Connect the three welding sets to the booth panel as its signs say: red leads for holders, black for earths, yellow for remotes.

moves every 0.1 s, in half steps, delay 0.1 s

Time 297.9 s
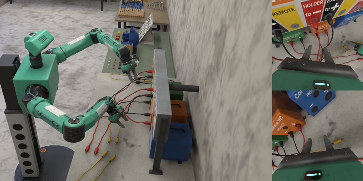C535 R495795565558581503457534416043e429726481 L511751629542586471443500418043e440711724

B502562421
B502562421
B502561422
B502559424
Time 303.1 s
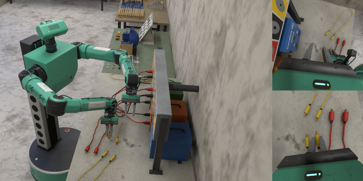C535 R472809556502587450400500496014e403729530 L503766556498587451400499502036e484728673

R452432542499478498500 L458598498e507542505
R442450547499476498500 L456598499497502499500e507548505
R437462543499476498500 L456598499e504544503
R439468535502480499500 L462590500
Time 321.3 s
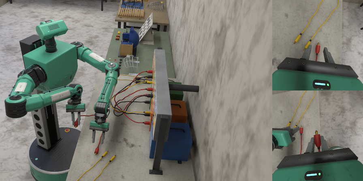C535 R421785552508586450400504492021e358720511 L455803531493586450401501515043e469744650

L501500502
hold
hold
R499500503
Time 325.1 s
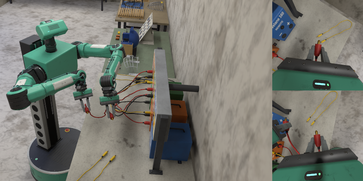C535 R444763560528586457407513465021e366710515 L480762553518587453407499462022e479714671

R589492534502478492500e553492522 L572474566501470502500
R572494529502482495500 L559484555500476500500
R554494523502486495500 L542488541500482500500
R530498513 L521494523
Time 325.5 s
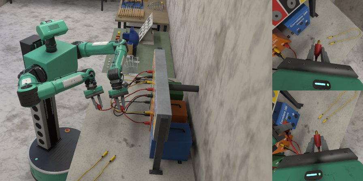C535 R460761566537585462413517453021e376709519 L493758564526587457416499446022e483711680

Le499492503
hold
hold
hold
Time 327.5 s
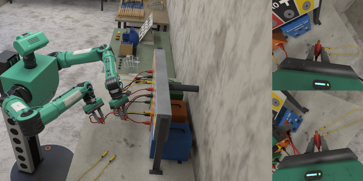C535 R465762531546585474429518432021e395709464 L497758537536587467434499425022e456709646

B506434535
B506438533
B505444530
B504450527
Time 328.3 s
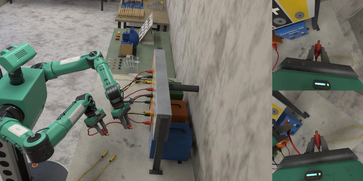C535 R471761510550585482441518422021e413709433 L502758521541587473446499416022e444709623

B501492504
hold
hold
hold
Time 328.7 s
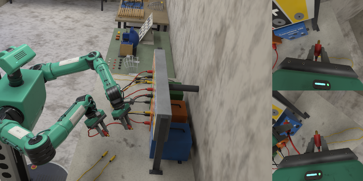C535 R472761509550585482441518421021e414709432 L503758521541587473447499415022e444709622

hold
hold
hold
hold
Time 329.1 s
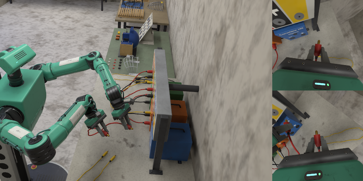C535 R472761509550585482441518421021e414709432 L502758521541587473447499415022e444709622

hold
hold
R515510519502494499500 L505498518500494500500
R535522536504486498500 L514496538500490500500
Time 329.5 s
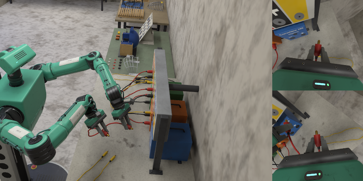C535 R473762511550585483442519421021e415709432 L503758522542587474448499415022e444709623

R552536554503482496500 L521496555500484500500
R560544561504478495500 L522498561498482501500
R562554564505476497500e541532537 L519498560500480500500e493492533
R561562563507476496500e539536538 L516502559500480500500e494490531
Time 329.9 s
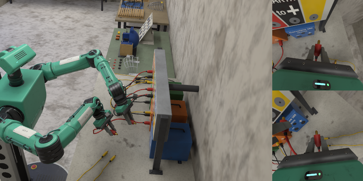C535 R486771522553584493455522413021e423715440 L508757534544587479459499409022e443708630

R560568561507476496500e538546536 L514502556500480500500
R557570560505478497500e536548537 L514504556500482500500
R557572560505478497500e535548545 L515506553502480499500
R557572560505478497500e533550544 L513506554502480499500
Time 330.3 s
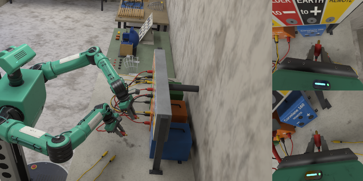C535 R499786535555583506470526408022e431724448 L512758546547587486473499404022e442707636

R555572559508478498500e530554543 L514508551500482500500
R556570558508478498500e528556544 L516508551500482500500
R557572560506478499500e527558549 L518510550500482500500
R556568558505478497500e525554555 L520508546502482499500
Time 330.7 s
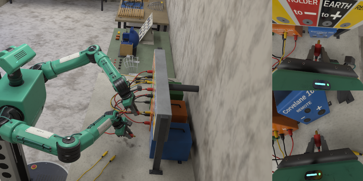C535 R511801548553583518485530406022e437736458 L516760557549587492486499401022e441707641

R553562551505482497500e522550554 L524510540502484499500
R549550540504486498500e515540549 L525506530499488498500
R541534526504490500500 L527504520499492498500
R531514515 L528500510
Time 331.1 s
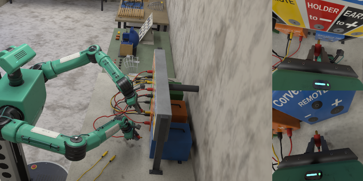C535 R522813556551582526496533406022e440744468 L522761563550587497495499400022e442708642

R519504506502498499500 L522502502
R512502501 L513500500
hold
L500500500
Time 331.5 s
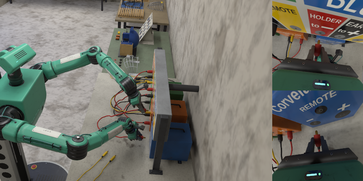C535 R525813557551582528497534406022e441746471 L525761564550586497496499400022e442709640

R497498499
hold
hold
L497500499
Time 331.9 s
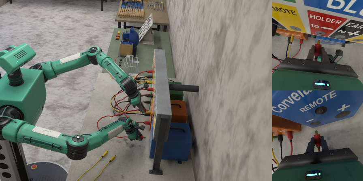C535 R525813557551582528497534406022e441746470 L526761564550586497496499400022e442709640

L496500497
hold
hold
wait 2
R513508502 L513504500500500496500
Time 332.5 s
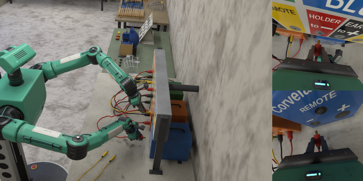C535 R525813557551582528497534406022e441746470 L526761563550586497496499400022e442709640

R527514504499500503500 L525508500500498491500
R527512504 L525508500501498493500
R521504500 L516502500500500496500
R515498499 L512498501
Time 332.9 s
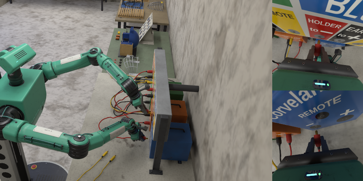C535 R530815557550582527496533406022e442748475 L530763563554584498496500400022e443711638

R517498498 L513498500
R520500498 L518500499
R520502498 L518502499
R515502499 L513498500
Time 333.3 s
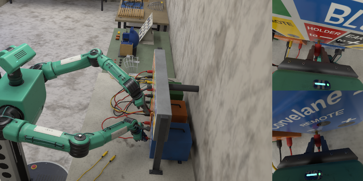C535 R533815557550582527496533406022e442749477 L533763563554584497496499400022e444712636

hold
hold
L502498499
hold
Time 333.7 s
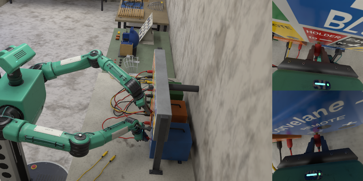C535 R534815557549583527496533406021e442750478 L535763563554584498496500400022e444713635

R511502499 L509498500
R520502498 L515498499
R526502497 L522498499
R530502497 L529498498
R524502498 L527498499
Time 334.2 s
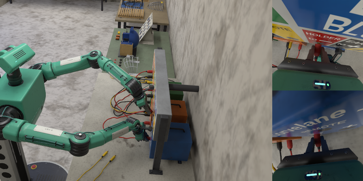C535 R536815557549583527496533406022e443751481 L536763563553585498496500400022e445715632

hold
R513502500e502490499 L509498500e496490505
R497502499 L496498500e492484515
R493502499 L491498500
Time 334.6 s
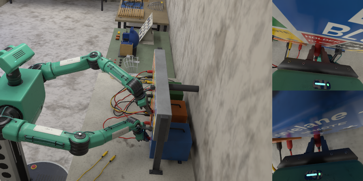C535 R536815557549583527496533406021e443749480 L536763563552585498496500400022e445714633

hold
hold
hold
R496500500499500498521 L496498500501500497521
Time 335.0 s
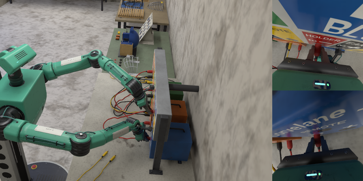C535 R536815557550582527496534406021e443749479 L536763563554584497496499400022e445713634

hold
R497500499
L496500500500500500500
hold
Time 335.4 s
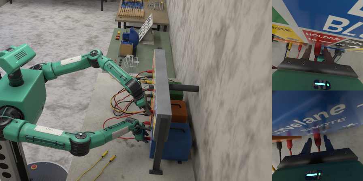C535 R535815557550582527497533406042e443749479 L536762563555584497496500400043e444713635

hold
hold
R483478493 L484478500
R471454484 L468458499500498500500
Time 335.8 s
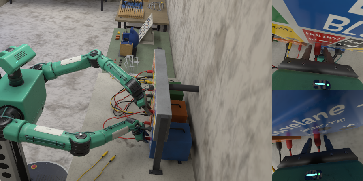C535 R534814557550582527497533406042e442748477 L535761563554584497496500400043e444712635

R458434468500494500500 L447446495500494500500
R449428457500486500493 L429452486500488500493e481456508
R447430444500476500500 L416480475500478500500e485458492
R446438438498466501500 L410510464499468503500e492472477
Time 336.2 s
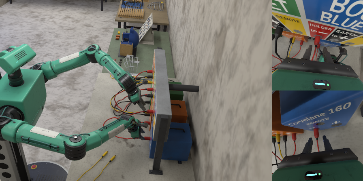C535 R525799548548582531506533406035e438740461 L521752561555584502505499400036e440703637

R450448434496462500500 L411536457499464503500e500484462
R454458432495462498500 L414548455501464502500e503492451
R458466430495462498500 L417558456501464502500e508502443
R459474429492462498500 L422564456499464503500e510510438
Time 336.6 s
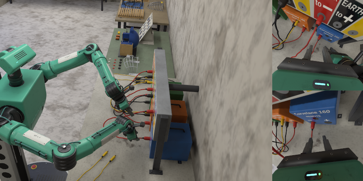C535 R515790534539583541531530410035e430737444 L503761552551585516531500405036e440701628

R464482429492464498500 L425568454499464503500e510516433
R465488430491466496500 L426570451499464503500e509524429
R466494432490466494500 L430570451498464501500e510530426
R467502434489466492500 L432576450498462501500e508538423
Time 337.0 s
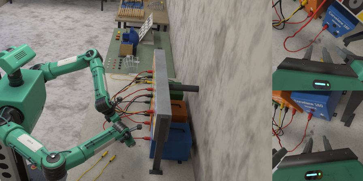C535 R509787521531584544552524418035e424737435 L489774543545585527552500415036e442703617

R469510439489468492500 L436578453498462501500e507544424
R472516444489470492500 L440580453498464501500e505550425
R475518454492472493500 L444580455496466502500e503552430
R477522462493474495500 L449578460496468502500
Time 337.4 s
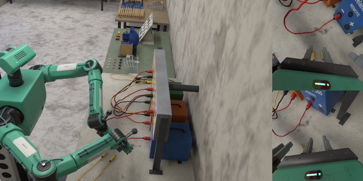C535 R502789507525586544573514433035e415740425 L475793531534586538575500434036e443715597

R481522474494480497500 L459562470498474501500
R486516483495486496500 L470548478498480501500
R492508493 L484524491
L493508499
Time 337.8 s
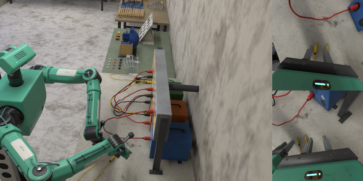C535 R499793502523587544580510441035e412742422 L469803526527587542584500446036e443723590

R497500504498500501500 L499500503500500500500
hold
R498500501 L498502501
hold
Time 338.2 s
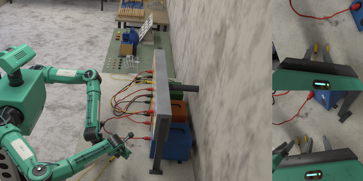C535 R499793502522587544580510441035e412742422 L469803526527587542584500446036e443723589

hold
L497500504
L498500505
hold
hold
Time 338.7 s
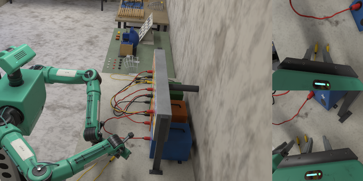C535 R499793502522587544580510441035e412742422 L469803526527587542584500446036e443723590

hold
L500524504
L502546508
L504564512e504534495
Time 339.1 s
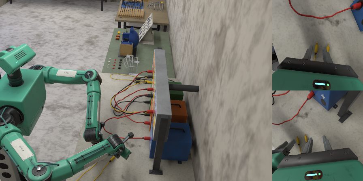C535 R499793502522587544580510441035e412742422 L469808527527587542584500446036e444726590

L501568511e503532496
L499560507499498498500
L499548503
L499534503
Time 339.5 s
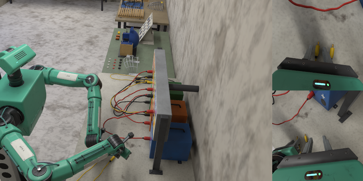C535 R499793502522587544580510441035e412742422 L470820528527587542585499447036e444733588

L498522501
L498510501
L498508501498500501464
hold
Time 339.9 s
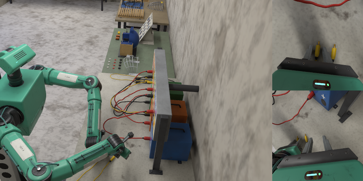C535 R499792502522587544580510441035e412742422 L469822528526587543585500447030e444734588

hold
hold
hold
hold
R497502504 L501486502
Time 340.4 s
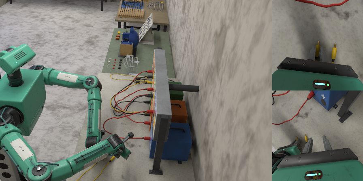C535 R499793502522587544580510441035e412742422 L469822528526587542585500447015e444734588

R495506507499498498500 L501462502
R491508512 L497434504499502498500e499456512
R483510516499498498500 L490418503e496444514
R478514523499498498500 L481412503500506500500e495442516
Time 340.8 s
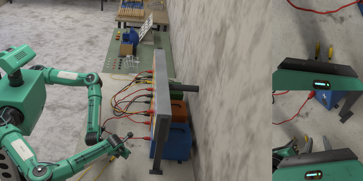C535 R498794504522587544581509441035e412742422 L469810528527587541584499446014e444726591

R473522530498496496500 L468414504500510500500e494440522
R463526541497494495500 L449426507500516500500e493442524
R453530548496494493500 L430440508499522498500e492446523
R451530549496494493500 L423456510501522497500e490452519
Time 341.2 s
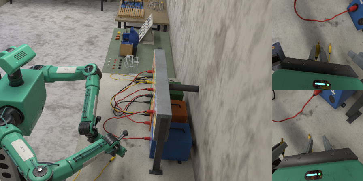C535 R491799512524587543583505444035e412743422 L459794529533587537577498437014e442714596

R454528545496496493500 L428468509499520498500
R464524538497496495500 L439478508499514498500
R474518528498496496500e505500504 L454486507499510498500
R483510516e505496504 L475494504499506498500
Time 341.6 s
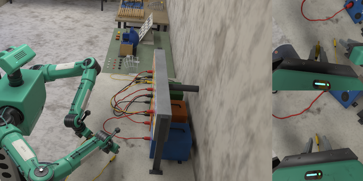C535 R483804520526587542585500447035e413744423 L446789531539586533570496428014e441707598

R492504507
L496502502
hold
hold
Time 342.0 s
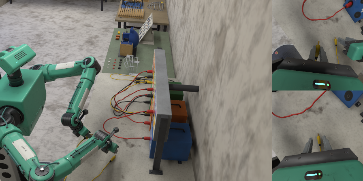C535 R482805520526587542585500447035e413744423 L445789531539586532569496428014e441707598

R499516503
R499538503
R498558501
R498568501
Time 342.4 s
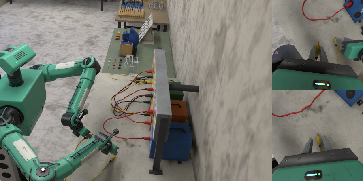C535 R482810520526587542585500447035e414746423 L445789531539586532569496428014e441707598

R499562503
R499550503e507516508
R498536501
R498524501
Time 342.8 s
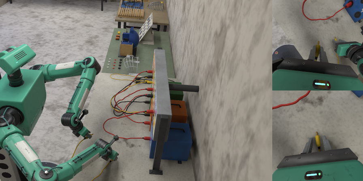C535 R483822520526587542585500447035e414751425 L445789531539586532569496427014e441707598

R496514502
hold
hold
R498508501498500501465
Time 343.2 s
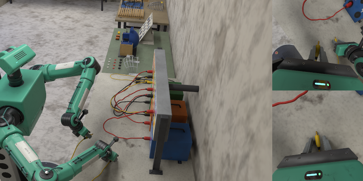C535 R482823520526587542585500447035e414752425 L445789531539586532569496428014e441707598

hold
R500508500
hold
hold
hold
